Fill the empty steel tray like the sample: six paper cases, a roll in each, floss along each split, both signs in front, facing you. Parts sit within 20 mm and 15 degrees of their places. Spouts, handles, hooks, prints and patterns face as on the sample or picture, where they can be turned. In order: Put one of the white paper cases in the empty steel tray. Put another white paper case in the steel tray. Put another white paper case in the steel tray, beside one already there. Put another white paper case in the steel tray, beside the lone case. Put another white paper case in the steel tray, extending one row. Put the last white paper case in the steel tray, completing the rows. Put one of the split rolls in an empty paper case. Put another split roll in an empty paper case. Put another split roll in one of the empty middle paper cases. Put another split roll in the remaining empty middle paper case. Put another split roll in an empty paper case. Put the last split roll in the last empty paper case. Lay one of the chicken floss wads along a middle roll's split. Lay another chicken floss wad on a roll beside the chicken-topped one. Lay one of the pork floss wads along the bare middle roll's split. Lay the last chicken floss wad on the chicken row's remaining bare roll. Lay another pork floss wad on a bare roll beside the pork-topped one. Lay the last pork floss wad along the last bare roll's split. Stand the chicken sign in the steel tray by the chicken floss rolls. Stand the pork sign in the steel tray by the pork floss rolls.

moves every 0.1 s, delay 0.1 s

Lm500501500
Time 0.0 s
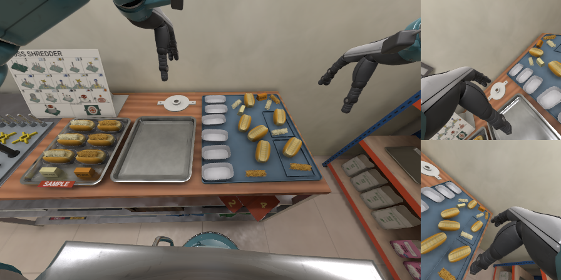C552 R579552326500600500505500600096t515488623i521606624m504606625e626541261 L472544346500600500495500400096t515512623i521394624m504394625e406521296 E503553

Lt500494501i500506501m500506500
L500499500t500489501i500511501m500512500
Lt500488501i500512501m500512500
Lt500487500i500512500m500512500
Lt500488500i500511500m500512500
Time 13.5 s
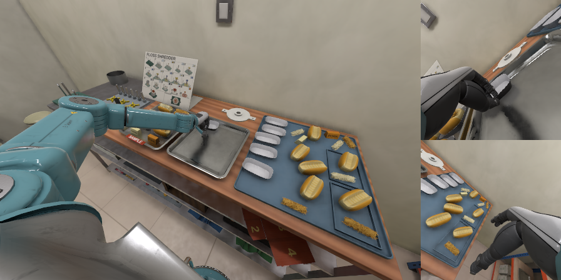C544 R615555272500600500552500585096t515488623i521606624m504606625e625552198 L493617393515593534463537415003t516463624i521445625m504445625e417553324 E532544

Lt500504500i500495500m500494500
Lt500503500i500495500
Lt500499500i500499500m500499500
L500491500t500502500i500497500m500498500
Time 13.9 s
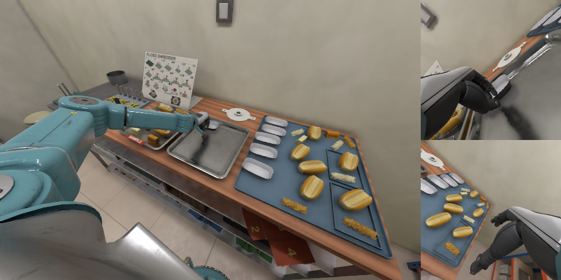C544 R615555272500600500552500585096t515488623i521606624m504606625e625552198 L493617393515593534463537415011t515466624i521441625m504440625e417553324 E532544

L500477500
L504466493
L511460483500501500500e492481499
L518464472500502500500e498484501
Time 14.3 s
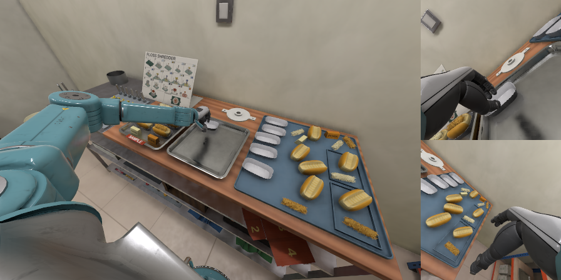C544 R615555272500600500552500585096t515488623i521606624m504606625e625552198 L495604390516593534462538415015t515468624i521438625m504439625e414547324 E532544

L523474463499502500500e502490502
L527486457499502501500e508497504
L529495455499503501500e513501506
L530499454499503500500e518503507
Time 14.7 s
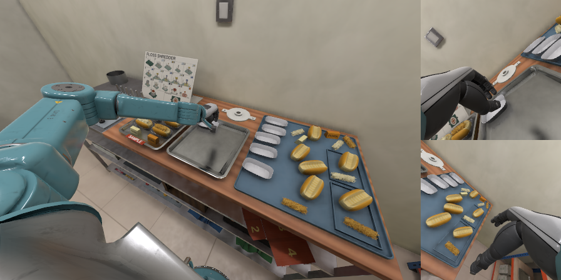C544 R615555272500600500552500585096t515488623i521606624m504606625e625552198 L504597375516593533460537416015t515468624i521438625m504439625e415545325 E532544

L530500454499503500500e522503508
L530500454499503500500e526504509
L529501454499503501500e530505509
L529501454500503501500e534506508
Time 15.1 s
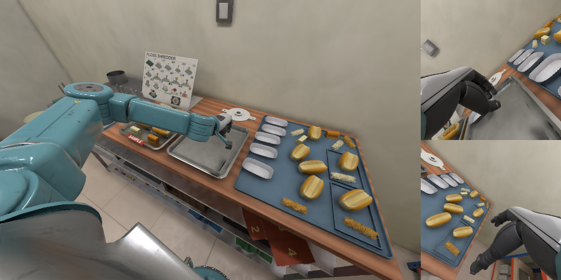C544 R615555272500600500552500585096t515488623i521606624m504606625e625552198 L517597356517593532456536418015t515468624i521438625m504439625e424546328 E532544

L530500454500503500500e539506507
L529502454499503500500e541507505
L529505456e544510503
L525509461499502501500e541512499
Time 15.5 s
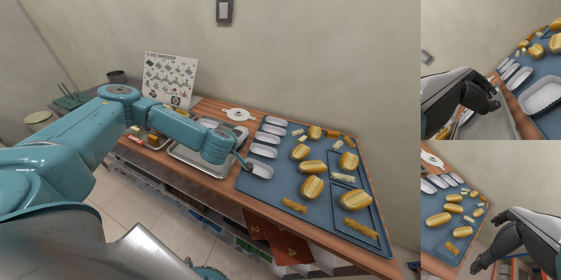C544 R615555272500600500552500585096t515488623i521606624m504606625e625552198 L529597337518594530453535419015t515468624i521438625m504439625e440549331 E532544

L521514467499502501500e534513497
L513511479
L505506491500501500500
hold
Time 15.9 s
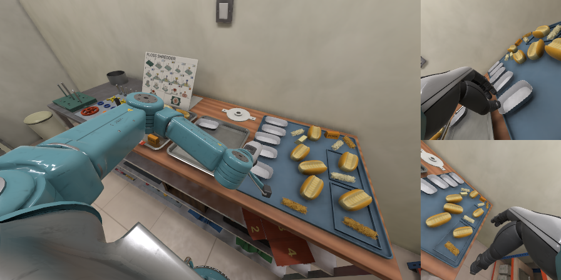C544 R615556272500600500552500585096t515488623i521606624m504606625e625552198 L537602325518594529451534420015t515468624i521438625m504439625e454554330 E532544

hold
hold
R500500500 L509506495
L516514491
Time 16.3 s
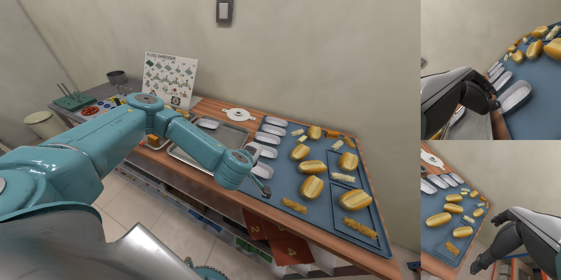C544 R615556272500600500552500585096t515488623i521606624m504606625e625552198 L537602325518594529451534420015t515468624i521438625m504439625e454554330 E532544

L515524492
L508530496t500497500i500502500m500502500e510515495
L503528499t500494500i500504500m500504500
L501522499i500504500
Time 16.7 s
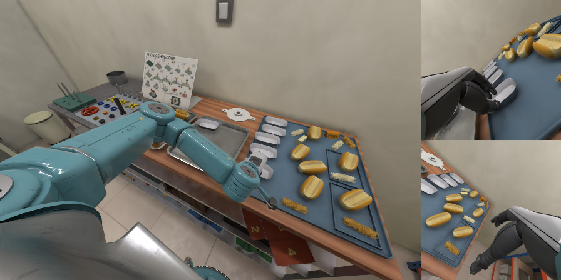C544 R615555272500600500552500585096t515488623i521606624m504606625e625552198 L542612322518594529451534420013t515467624i521439625m504440625e461560328 E532544

L500512500t500495500i500504500m500504500
Lt500495500i500504500m500504500
Lt500495500i500504500m500504500
L500500500t500495500i500505500m500504500
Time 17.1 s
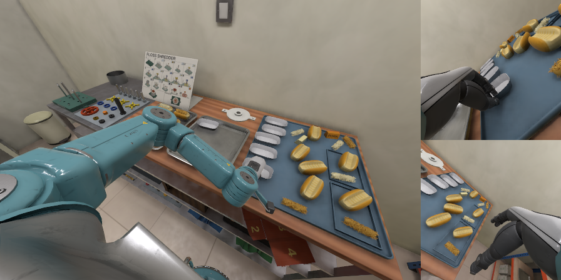C544 R615555272500600500552500585096t515488623i521606624m504606625e625552198 L542617322518594529451534420001t515461625i521444625m504445625e461563327 E532544

Lt500498499m501500500
Lt500495498i499502499m500501499
hold
L500496500
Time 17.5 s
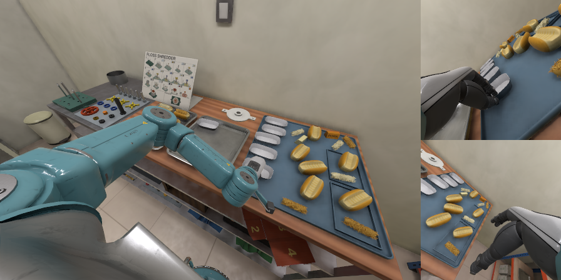C544 R615555272500600500552500585096t515488623i521606624m504606625e625552198 L542617322518594529451534420000t515460625i521446626m504445625e461563327 E532544

L500482500
L499467504e496481506
L495458513e488471510
L492457524
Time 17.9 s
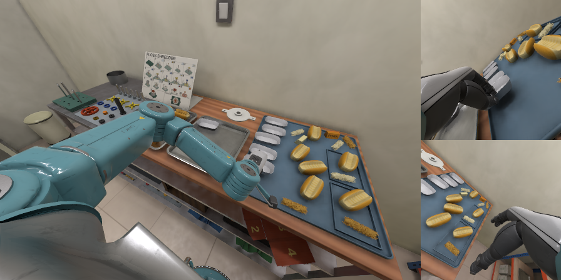C544 R615555272500600500552500585096t515488623i521606624m504606625e625552198 L542607323518594529451535420000t515459624i521445625m504445625e460559328 E532544

L488464536500501500500
L486472544
L484483550501501499500e462484502
L483493552501501499500e464489500
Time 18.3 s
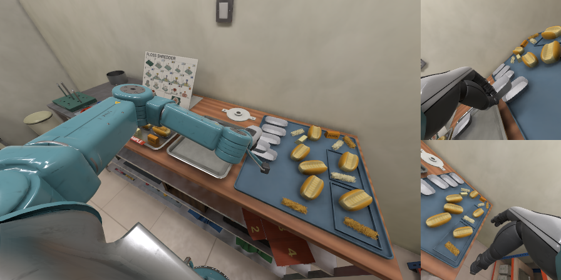C544 R615555272500600500552500585096t515488623i521606624m504606625e625552198 L536593342519594529450535421000t515459624i521445625m504445625e445547332 E532544

L482503553501501499500e468496498
L483510552501501499500e474501497
L484516550e479505496
L485519546501501500500e486506497
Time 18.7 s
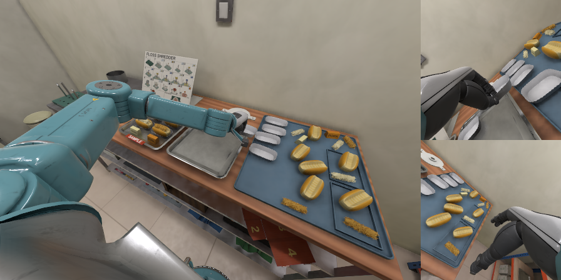C544 R615555272500600500552500585096t515488623i521606624m504606625e625552198 L529596363520593530449536422000t515459624i521445625m504445625e434546330 E532544

L487520538e492506498
L490518528501501499500
L495509515
L498503505
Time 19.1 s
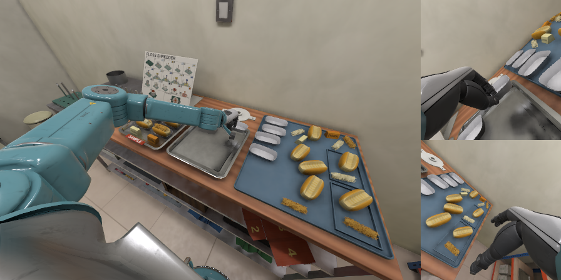C544 R615555272500600500552500585096t515488623i521606624m504606625e625552198 L524603375521593531448537423000t515459624i521445625m504445625e431548330 E532544

hold
hold
L500510499
L499520499
L499526500
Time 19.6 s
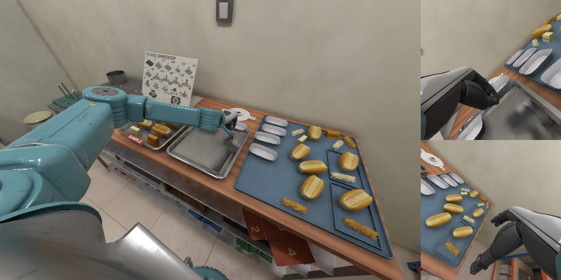C544 R615555272500600500552500585096t515488623i521606624m504606625e625552198 L524606376521593531448537423000t515459624i521445625m504445625e431551329 E532544

L500526500
L500522500
L500516500t500497499i500502499
L500509500t500499500i500501500m500501500
